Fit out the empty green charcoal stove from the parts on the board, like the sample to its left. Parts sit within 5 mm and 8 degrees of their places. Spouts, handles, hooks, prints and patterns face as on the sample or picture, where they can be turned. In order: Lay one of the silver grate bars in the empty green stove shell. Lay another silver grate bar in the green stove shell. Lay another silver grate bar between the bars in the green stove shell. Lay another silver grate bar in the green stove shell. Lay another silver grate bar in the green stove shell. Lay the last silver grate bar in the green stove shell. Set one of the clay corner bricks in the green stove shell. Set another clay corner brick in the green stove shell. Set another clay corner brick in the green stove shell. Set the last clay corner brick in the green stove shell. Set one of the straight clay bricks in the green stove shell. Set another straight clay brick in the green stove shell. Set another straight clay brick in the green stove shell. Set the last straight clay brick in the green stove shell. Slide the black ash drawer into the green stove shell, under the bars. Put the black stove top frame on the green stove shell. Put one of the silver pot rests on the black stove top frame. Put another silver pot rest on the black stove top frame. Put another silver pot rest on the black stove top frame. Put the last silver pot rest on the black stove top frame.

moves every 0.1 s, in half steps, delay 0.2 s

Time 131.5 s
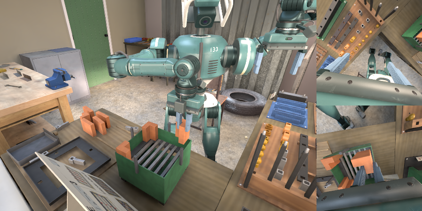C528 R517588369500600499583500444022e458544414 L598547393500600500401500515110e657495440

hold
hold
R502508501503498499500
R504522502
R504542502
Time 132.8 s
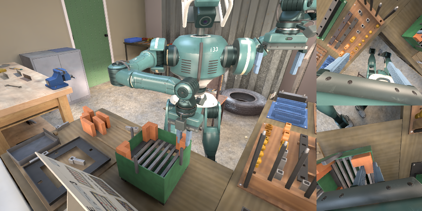C528 R518605369500600500584500445022e458552414 L598547393500600500401500515110e657495440

hold
hold
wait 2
R500484500
R500466500
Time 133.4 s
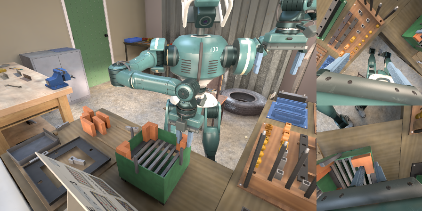C528 R519606369500600500584500445029e458553414 L598547393500600500401500515110e657495440

R497442501
R490430506500498500500
R467442522500490500500
R443466539500482500500
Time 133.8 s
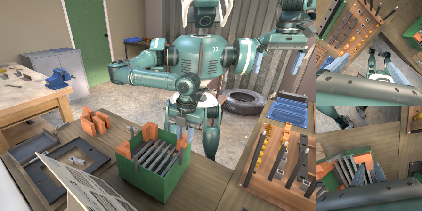C528 R519599369500600500584500445029e458549414 L598547393500600500401500515110e657495440

R423488553500474500500
R410496561500470500500
R404500564502468501500
R403502566502468501500
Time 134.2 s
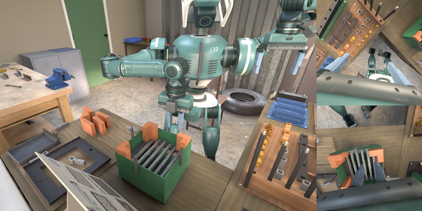C528 R508591376500600500589500455029e447546420 L598547393500600500401500515110e657495440

R403502566502468501500
R406500565500470500500
R404500564500470500500
R404504564502468501500
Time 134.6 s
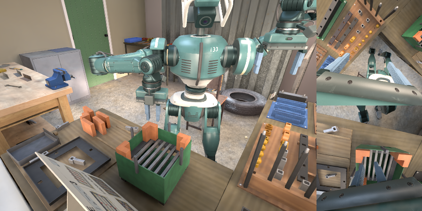C528 R487591390500600500597500477029e430548438 L598547393500600500401500515110e657495440

R406508565502468501500
R406514565502468501500
R407520563500470500500
R407524563500470500500
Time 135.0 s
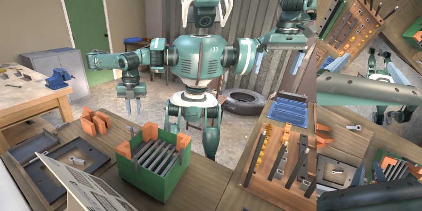C528 R467592404500600500600500500029e419549461 L598547393500600500401500515110e657495440

R407524562500468500500
R407526563502468501500
R407526563502470501500
R407526562500470500500e517496593
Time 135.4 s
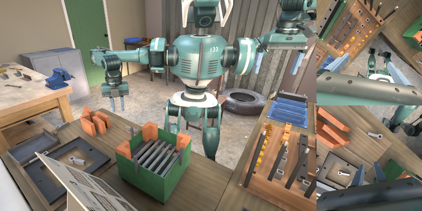C528 R450596416500600500598500519029e416549486 L598547393500600500401500515110e657495440

R407526563500468500500e520500586
R407526563499468502500
R407526562499468502500
R407526563500468500500
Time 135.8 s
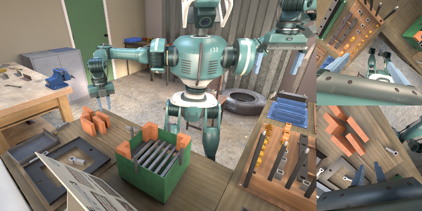C528 R427602431500600500590500543029e420548506 L598547393500600500401500515110e657495440

R407526563500470500500e520498541
R409526562502470501500e515504532
R414524558501470503500
R423522552499474502500
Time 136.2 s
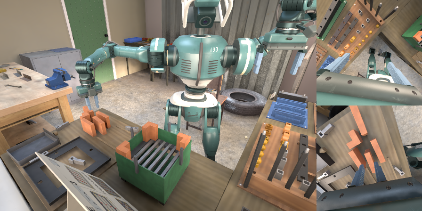C528 R408608445500600500578500562029e425546518 L598547393500600500401500515110e657495440

R445524540500480500500
R463524526500486500500
R480520513
R491512505
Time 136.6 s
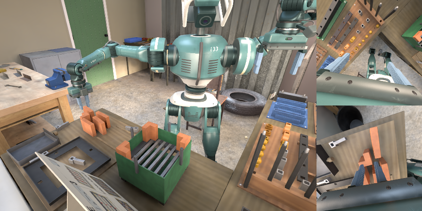C528 R393612455500600500567500574029e427546522 L598547393500600500401500515110e657495440

hold
R500502500
hold
hold
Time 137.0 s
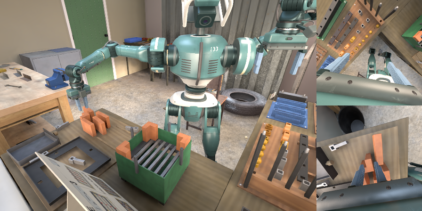C528 R389616458500600500563500577029e427546521 L598547393500600500401500515110e657495440

hold
R499516497500498500500
R495532496500496500500
R496542498
R498542499
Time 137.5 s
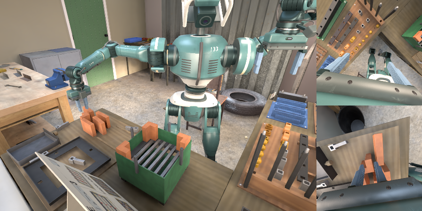C528 R389618457500600500563500578029e427546521 L598547393500600500401500515110e657495440

R500532500
R500518500
hold
hold
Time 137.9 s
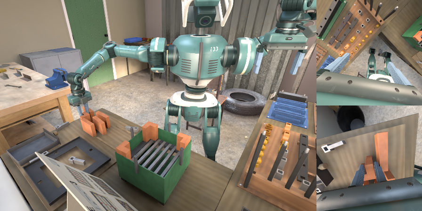C528 R389626457500600500562500579029e425546518 L598547393500600500401500515110e657495440

R500500500500500500472
hold
hold
hold
hold
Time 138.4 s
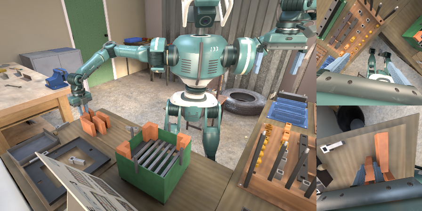C528 R389626457500600500562500579022e425546518 L598547393500600500401500515110e657495440

hold
R500484500e505506509
R500464500
R501432498
R501406498
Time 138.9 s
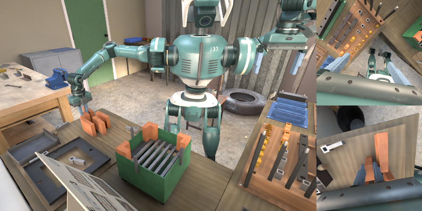C528 R389626457500600500562500579022e425547519 L598547393500600500401500515110e657495440

R504394495500502500500e507498512
R513400486500506500500e503500504
R536422462500514500500e493502488
R559446440500522500500
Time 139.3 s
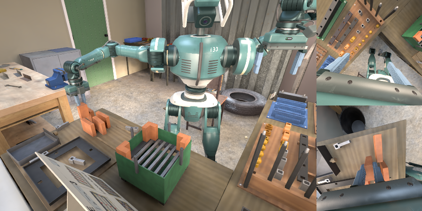C528 R389608457500600500562500578022e427546522 L598547393500600500401500515110e657495440

R573462424500528500500
R578470422501530498500
R580472419500530500500
R580472419498530499500
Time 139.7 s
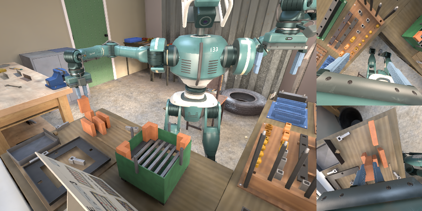C528 R400595446500600500573500568022e424546517 L598547393500600500401500515110e657495440

R582472420498530499500
R581472422498530499500
R579472421500532500500
R579472421500532500500
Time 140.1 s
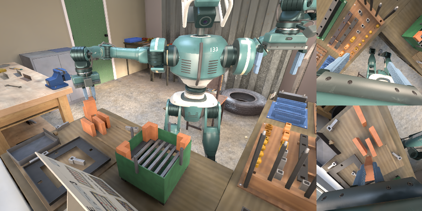C528 R417589429500600500586500551022e419547503 L598547393500600500401500515110e657495440

R580472419498530499500
R579472421498530499500e502498396 Le502500501
R579472421498532499500e510494393
R582472420500532500500e518492391
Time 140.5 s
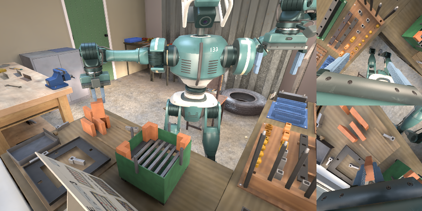C528 R433583412500600500595500531022e416548482 L598547393500600500401500515110e657495440

R582478420500530500500e527492391
R583482418498530499500e535486397
R582490420498532499500e539482406
R582492420500532500500e547478409
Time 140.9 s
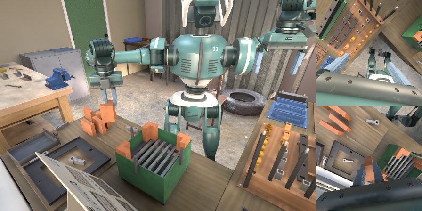C528 R451578395500600501600500509022e420547459 L598547393500600500401500515110e657494440

R581496417500532500500e555478411
R581500417497532501500e563482413
R583500418497530501500
R582498420498530499500
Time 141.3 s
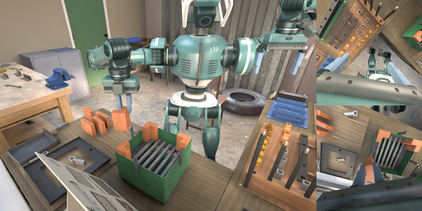C528 R468576378500600501599500486022e430543439 L598547393500600500401500515110e657495440

R583498418498532499500
R580498419499532502500
R575500423499530502500
R568504429497526501500
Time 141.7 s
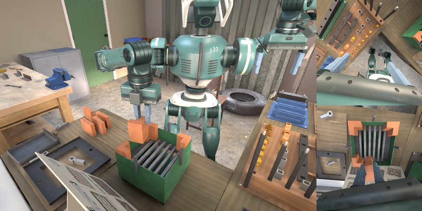C528 R485576360500600501593500464022e446540422 L598547393500600500401500515110e657495440

R550526449498518499500
R531546468498512499500
R512554486
R502546496
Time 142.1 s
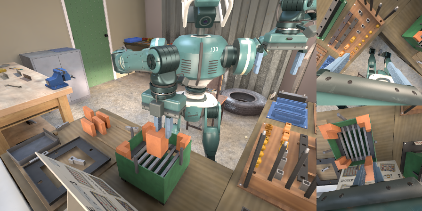C528 R500578346500600501585500447022e465539411 L598547393500600500401500515110e657495440

R497532501
R497516501
R500506500
hold
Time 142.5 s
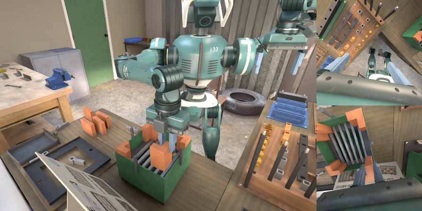C528 R501588344500600500583500445022e466544410 L598547393500600500401500515110e657495440

R500498500
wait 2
R500508500
R499522497
R498542499
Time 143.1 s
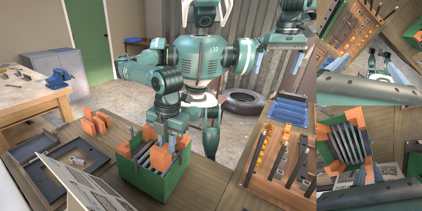C528 R501589344500600500583500445022e466545410 L598547393500600500401500515110e657495440

R500556500
R500556500
R500546500
R501530498
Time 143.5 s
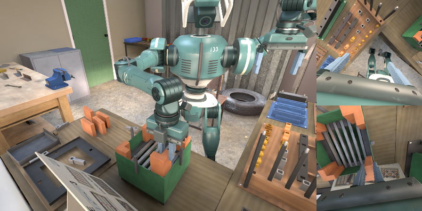C528 R501597344500600500583500445022e466549410 L598547393500600500401500515110e657495440

R503518495
R503510495
R502508496500500500510
R501504498500500500507
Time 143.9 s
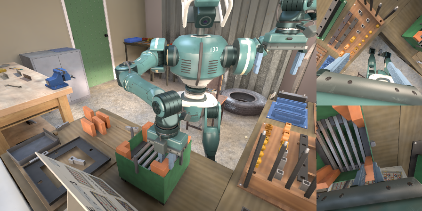C528 R501605343500600500583500445022e466552410 L598547393500600500401500515110e657495440

hold
hold
hold
hold
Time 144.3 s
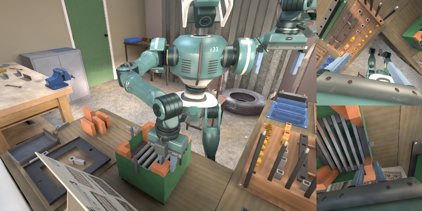C528 R502606343500600500583500445029e467553410 L598547393500600500401500515110e657495440

R498484499
R498468499
R497442501
R495430506500498500500
R479440525500490500500
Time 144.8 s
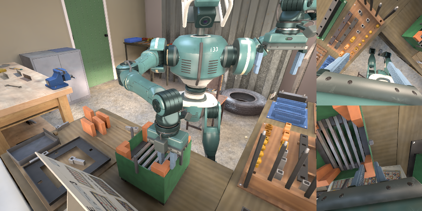C528 R501601343500600500583500445029e467551410 L598547393500600500401500515110e657495440

R459466547500480500507
R439484566500472500500
R429496577500466500500
R426500582502466501500
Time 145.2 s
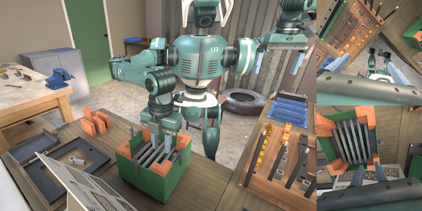C528 R495591350500600499588500453035e460546413 L598547393500600500401500515110e657495440

R425502586502464501500
R426502584503464499500
R423502585503464499500
R424500583500464500500
